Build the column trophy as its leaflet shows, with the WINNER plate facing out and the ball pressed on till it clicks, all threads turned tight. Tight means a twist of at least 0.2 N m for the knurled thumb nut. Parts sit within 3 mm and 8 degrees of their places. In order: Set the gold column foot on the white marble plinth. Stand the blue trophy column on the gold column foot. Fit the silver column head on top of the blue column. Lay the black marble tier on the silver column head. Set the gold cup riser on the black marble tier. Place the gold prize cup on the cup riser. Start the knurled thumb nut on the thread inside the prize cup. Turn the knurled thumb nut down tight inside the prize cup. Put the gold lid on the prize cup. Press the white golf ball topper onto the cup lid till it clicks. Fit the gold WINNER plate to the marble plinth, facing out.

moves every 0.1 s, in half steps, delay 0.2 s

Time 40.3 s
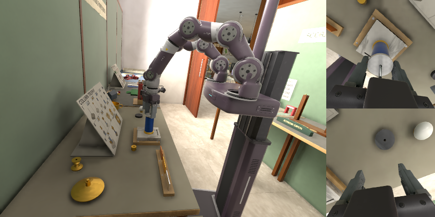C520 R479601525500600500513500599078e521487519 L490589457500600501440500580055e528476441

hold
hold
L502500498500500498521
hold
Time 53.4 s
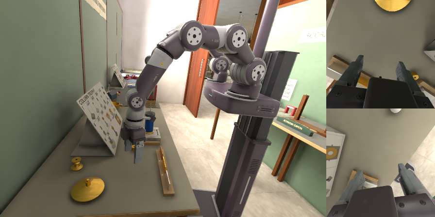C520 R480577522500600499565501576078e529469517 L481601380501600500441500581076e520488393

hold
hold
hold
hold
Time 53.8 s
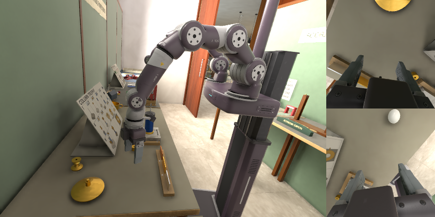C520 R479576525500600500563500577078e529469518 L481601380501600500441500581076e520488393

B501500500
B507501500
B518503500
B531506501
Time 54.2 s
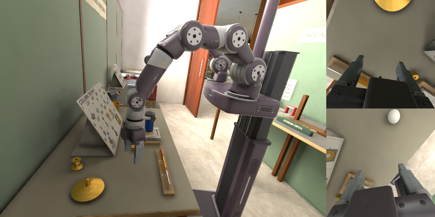C520 R479576525500600500563500577078e528469518 L481601380500600500441500581076e519488393

B542509501
B550510501
B555511501
B555511501
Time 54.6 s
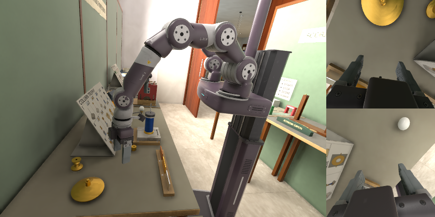C520 R459576521500600500563500577078e511469515 L462601376501600500441500581076e503488390

L504496501 B551510500
B543508500
B533507501
B521504501
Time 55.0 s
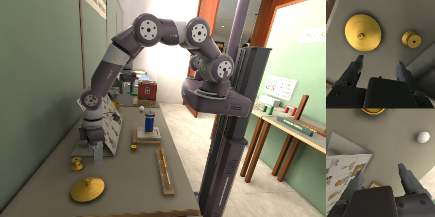C520 R438577517500600500563500578078e490469511 L441601372501600500441500581076e482487386

hold
hold
R506498503
hold
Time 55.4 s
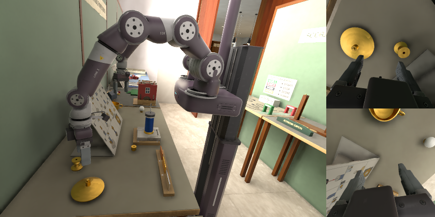C520 R435576516500600500563500578078e485469510 L438601372501600500441500581076e477487385

hold
hold
hold
hold
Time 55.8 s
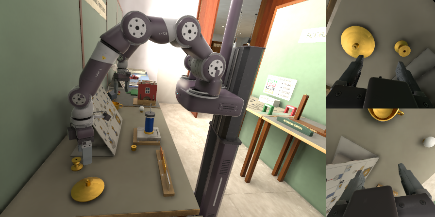C520 R435577517500600500563500578078e485469510 L438601372501600500441500581076e477488385

L502498502500508500480
L497500506500516500500
L493504507500526500500
L490506508500534500500
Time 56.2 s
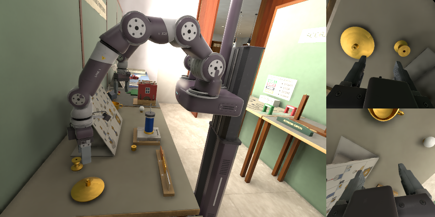C520 R436576517500600500563500578078e485469510 L438601372501600500445500584056e477488386

L490506510500538502500
R502498500 L490504510500538502500
L492504511500538500500
L490504508500540500500
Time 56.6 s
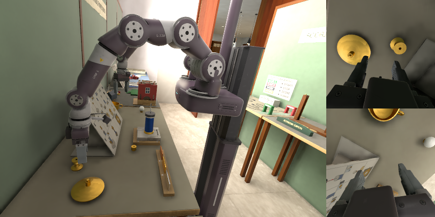C520 R435576517500600500563500578078e485469510 L435603374500600500472500596056e475490387

L490506510500540500500
L490506510500538502500
L490506510500538502500
L490504510500538502500
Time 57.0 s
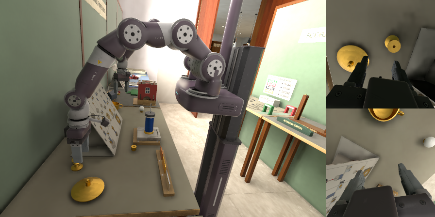C520 R435576517500600500563500578078e485469510 L433604376500600500500500600056e474492388

L490504508500538500500
L490504508500538500500
L490506510500538500500
L490506510500538500500
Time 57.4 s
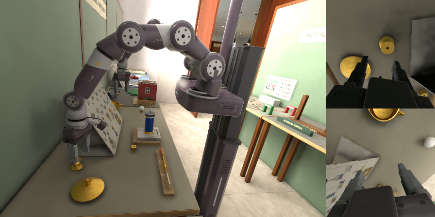C520 R435576517500600500563500578078e485469510 L430606378501600500528500596056e473494390

L490506510500538502500
L490504510502538502500
L490506510500538500500
L488504508500538500500
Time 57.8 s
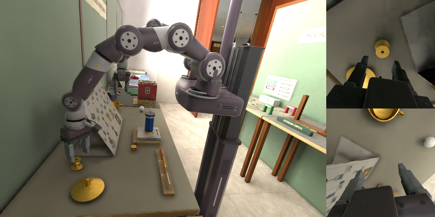C520 R435576517500600500563500578078e485469510 L428607380500600500553499585056e472497391

L492506509500536500500
L492504509500530502500
L495502505500522502500
L497500504500514502500
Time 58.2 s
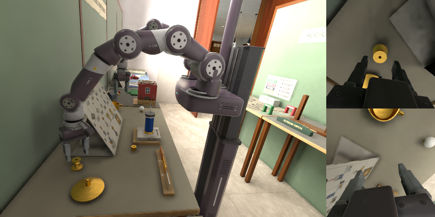C520 R435576517500600500563500578078e485469510 L425609382500600500572500570056e471500392

hold
hold
hold
hold
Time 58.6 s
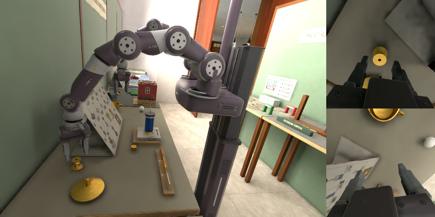C520 R435576517500600500563500578078e485469510 L425609382500600500575500566056e471500392

hold
L502516500
L500532498
L500538498
L500530500500500500500
L502516500
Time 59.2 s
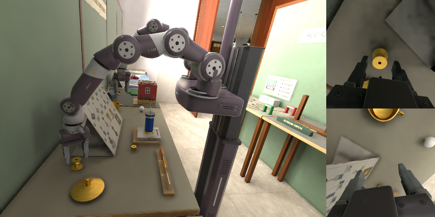C520 R435576517500600500563500578078e485469510 L425615382500600500575500566056e470505392

hold
hold
hold
hold
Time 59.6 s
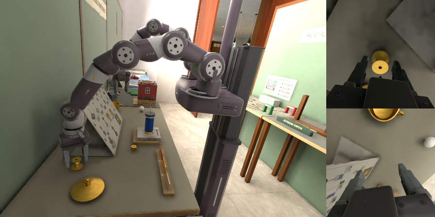C520 R435576517500600500563500578078e485469510 L425617382500600500575500566056e470507392

L502498500500500500460
L502498500500500500460
L502498500500500500462
hold
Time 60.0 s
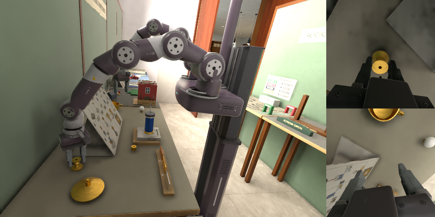C520 R435576517500600500563500578078e485469510 L425617382500600500575500566033e470507392

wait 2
L504476501
L506452501
L517426505500498500500
L533412508500496500500
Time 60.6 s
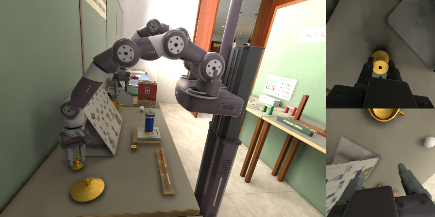C520 R435577517500600500563500578078e485469510 L425612382500600500575500566033e470503392

L548404513500492498500
L562404516500490498500
L568408517500490498500
L568408517500492498500
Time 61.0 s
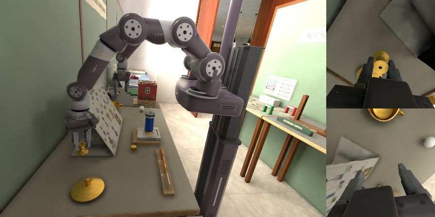C520 R435576517500600500563500578078e485469510 L434594384499600500571501570033e477482394

L568408519503492496500
L568408519503490496500
L568408519500490498500
L570408519500492498500
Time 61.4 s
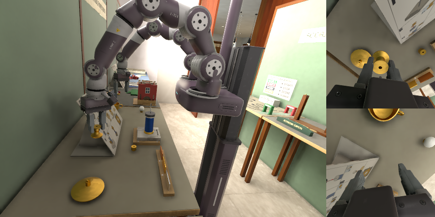C520 R435576517500600500563500578078e485469510 L447575388499600500567501575033e489463397

L571412525501494496500
L571416534501494496500
L571420544500498498500
L571428554500502498500
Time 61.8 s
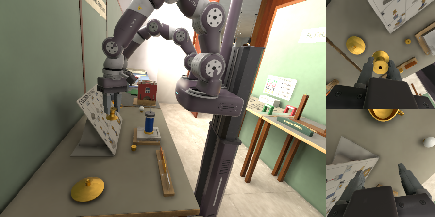C520 R435576517500600500563500578078e485469510 L461557393499600500563501578033e507448401

L568440570501510496500
L566454583503516496500
L558472594502524498500
L550488601502528498500
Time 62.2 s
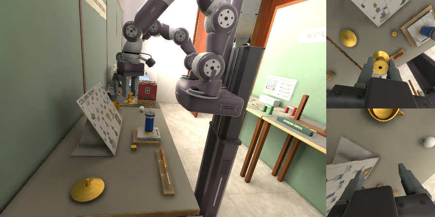C520 R435576517500600500563500578078e485470510 L476544409499600499568501573033e524439407

L543506606502532498500
L535518606502534498500
L529530607502536498500
L523536606504534499500
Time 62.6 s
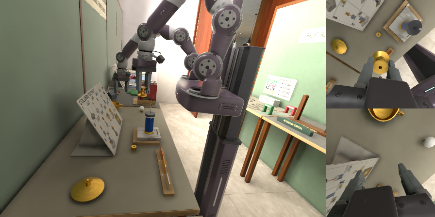C520 R435576517500600500563500578078e485470510 L483545428499600498581501558033e529438413

L521542606504530499500
L519542603504526499500
L517540593502524498500
L513534582504520501500
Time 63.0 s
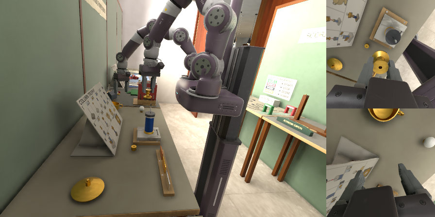C520 R435577517500600500563500578078e485470510 L487554450500600499592500539033e522443424

L511524559504514501500
L509516538
L505506517502504500500
hold
